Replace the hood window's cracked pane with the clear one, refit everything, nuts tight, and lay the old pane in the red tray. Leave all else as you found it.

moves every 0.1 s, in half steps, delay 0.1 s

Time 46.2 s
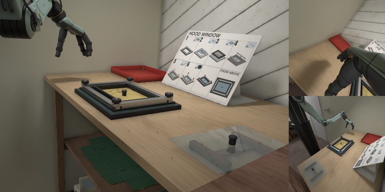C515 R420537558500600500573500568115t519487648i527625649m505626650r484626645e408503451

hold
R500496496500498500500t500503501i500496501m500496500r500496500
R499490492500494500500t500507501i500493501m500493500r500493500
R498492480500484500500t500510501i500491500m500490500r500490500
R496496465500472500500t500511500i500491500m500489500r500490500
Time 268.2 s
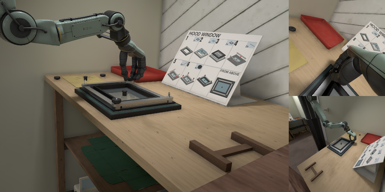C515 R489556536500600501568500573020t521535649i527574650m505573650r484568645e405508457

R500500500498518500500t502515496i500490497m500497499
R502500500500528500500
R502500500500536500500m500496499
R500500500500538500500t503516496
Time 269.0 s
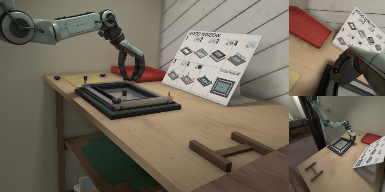C515 R489556536500600501594500534020t518535649i528574650m505574650r484568645e401508461

R502500498498538500500t506521494i498488496m501494498
R502500500498538502500t507522493
R502500498500538500500
R500500498500538500500m500493497
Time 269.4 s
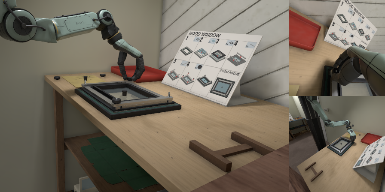C515 R489556537500600501600500509020t518535648i528573650m505574650r484568645e402506465

R500500498498538500500
R502500498498540502500
R500500498498540502500
R500500496500538500500t509522494
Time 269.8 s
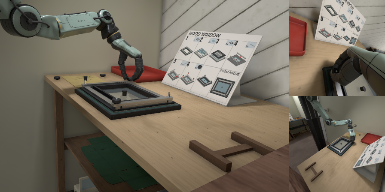C515 R489556537500600500597500477020t517535648i528573650m505575650r484568645e405501473

R500500496500538500500
R500500496498540502500
R500500496498532502500t511522493
R498500496498516502500
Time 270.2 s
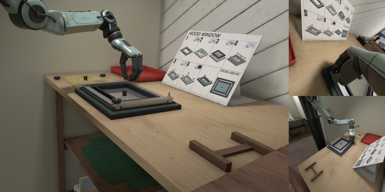C515 R490556537500600501588500453019t519536649i528573650m505575650r484568645e407496479

Rt503520493
R497500494500502500500
hold
hold
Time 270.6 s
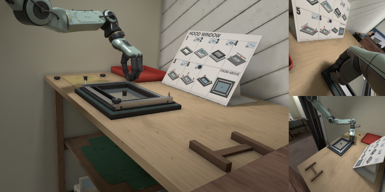C515 R490556537501600500585500447018t522536648i528572650m505575650r484568645e409494481

R500498498500500500500
hold
R498498498
hold
R500500498500500500500t502520494m501491497
hold
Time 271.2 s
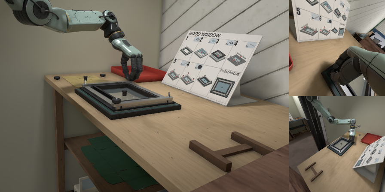C515 R490556537501600500585499447018t522536648i527571650m505576650r484568645e409494481

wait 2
Rt502515496i499493498m500493498
Rt501505499i500498499m500498499
Rt501500500i500501500m500501500
Rt501500500r500501500
Rt500500499i500501500m500501500r500502500
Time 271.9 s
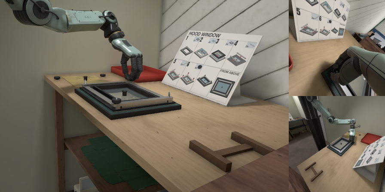C515 R490556537501600500585499447022t521534649i528573650m505577651r484568645e409494481

Rt500500499i500501500m500501500
R500500500t500498500i500503500m500503500r500504500
Rt500494500i500509500m500506500r500509500
Rt499490500i499514499m500509499r500515500
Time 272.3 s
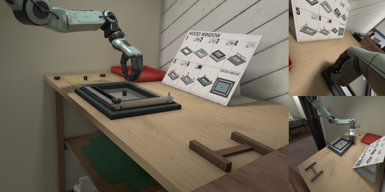C515 R490556537501600500585499447028t521532648i528577650m505580651r484574645e409494481

Rt499490500i500513500m500510499r500516500
Rt499495500i500507500
Rm500503500
R500496500
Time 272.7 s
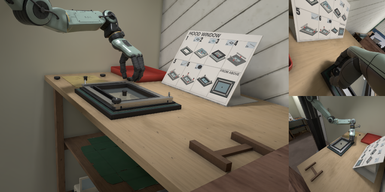C515 R490556537501600500585499447048t520523648i527589650m505590650r484589645e409494481

R498484498500500502500
R496470496
R491458505500496502500
R486454519500490500500
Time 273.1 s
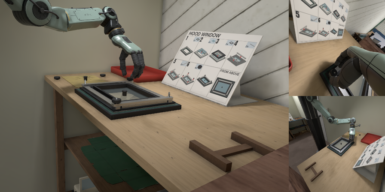C515 R489550537500600501585500448047t520523648i527589650m505590650r484589645e408494481

R476468536500480500500
R467488549498472500500
R462498558498468500500
R462500560500466500500
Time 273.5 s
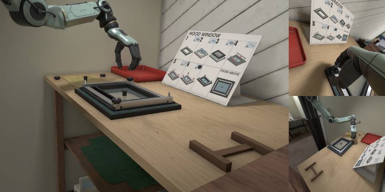C515 R484546545500600500593499463047t520523648i527589650m505590650r484589645e405495482

R462500560502466500500
R462500560502466500500
R462500558502466500500
R462500560502466500500
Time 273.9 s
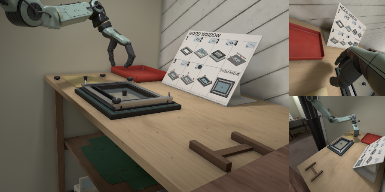C515 R474546561500600500600500492047t520523648i527589650m505589650r484589645e400495485

R462500558500466500500
R462500560500466500500
R462500560502468500500
R462498560502466502500
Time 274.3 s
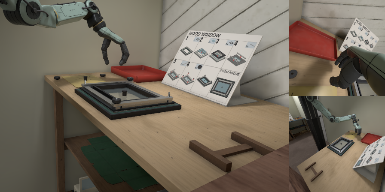C515 R467546573501600499599500515047t520523648i527589650m505589650r484589645e398494487

R464498561502466500500
R462500560502466500500
R462500558502466500500
R464500557502468500500
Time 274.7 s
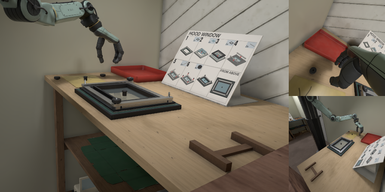C515 R457546588500600500590500543047t520523648i527589650m505589650r484589645e396490493

R469510551502468500500
R473520544502468500500
R478540534502478502500
R483558526
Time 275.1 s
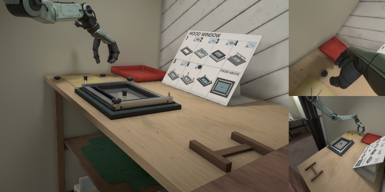C515 R451549597500600500579500561047t520523648i527589650m505589650r484589645e396487496

R490554515502498500500
R498540504
R500520498
R500506498
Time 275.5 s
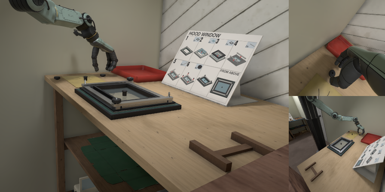C515 R449560600500600500578500563047t520523648i527589650m505589650r484589645e397483500

hold
hold
R500514500t499502500i500499500m500498500r500498500
R500526500t499505500i500496500m500495500r500495500
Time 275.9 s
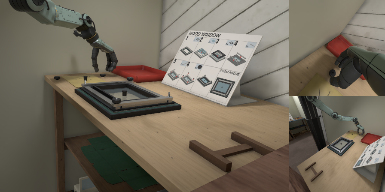C515 R449560600500600501578500563047t520523648i527589650m505589650r484589645e397483500

R502530500
R502526500t500504500i500496500m500495500r500495500
R500516500t500503500i500496500m500495500r500495500
Rt500503500m500495500r500495500
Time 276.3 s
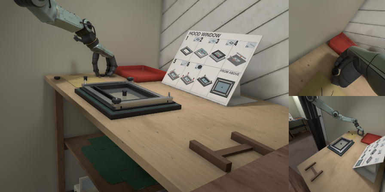C515 R449566600500600500578500563037t519528648i527584650m505583650r484583645e398479503

Rt500503500i500496500m500495500r500495500
Rt500504500i500496500m500495500r500495500
Rt500504500m500495500r500495500
Rt500504500i500496500m500495500r500495500
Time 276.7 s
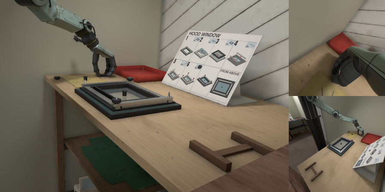C515 R449566600500600500578500563026t519533648i527579650m505576650r484576645e398478503

Rt500504500i500496500m500495500r500495500
R500498500t500499500m500500499r500495500
R500484500t500501500i500501500m500499499r500497500
R500468498t500505499i500499500m500498499
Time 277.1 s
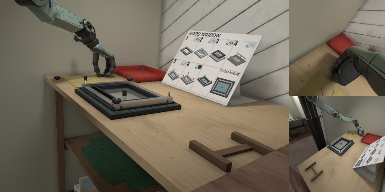C515 R449565600500600500578500563024t519532649i527576650m505575650r484570645e398479502

R503454494t501510498i500498499m500497499
R507444491i500496499
R509440487m501496499
R519446472498496500500
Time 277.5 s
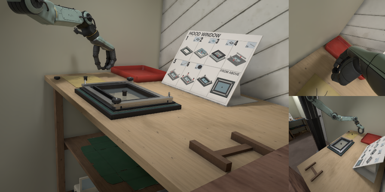C515 R451553598500600501578499563021t520535648i528577650m505574650r484570645e396486497

R529454453498494500500
R541466438500492502500m500496499
R548482423500490502500
R555494413498490500500
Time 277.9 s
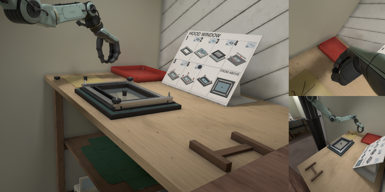C515 R459546585500600501574499567021t520535648i528576650m505574650r484570645e399495485

R557500413498490500500
R555502413500488502500
R555502411500490502500
R555502413498490500500
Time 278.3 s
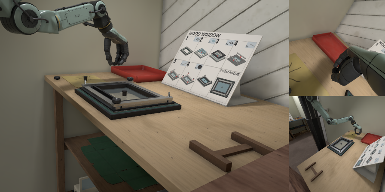C515 R469546568500600501569500573021t520535648i528576650m505574650r484570645e401501475

R555500415498490500500
R555500413500490500500
R555500413500490500500
R555502413498490502500
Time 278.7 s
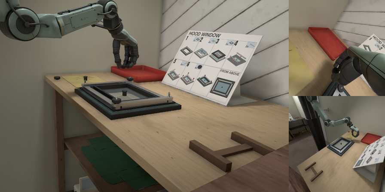C515 R483546546500600501562499578021t520535648i528576650m505574650r484570645e405506462

R555500413498490502500
R555500413500490500500
R553500413500490500500
R553500413498490500500
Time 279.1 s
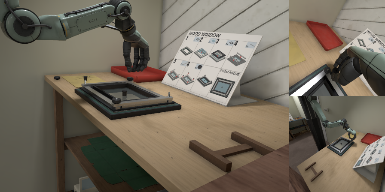C515 R493546529500600501556499583021t520535648i528576650m505574650r484570645e409506456

R555500413498490500500
R555502415500490500500
R555500415500490500500
R553498413498490500500
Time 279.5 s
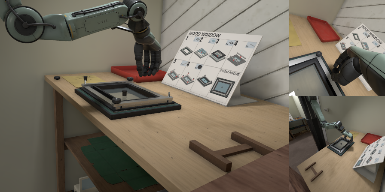C515 R505546510500600501549499587021t520535648i528576650m505574650r484570645e416505448

R553500413498490500500
R555500413500490500500
R555500413500490500500
R551500419498490500500
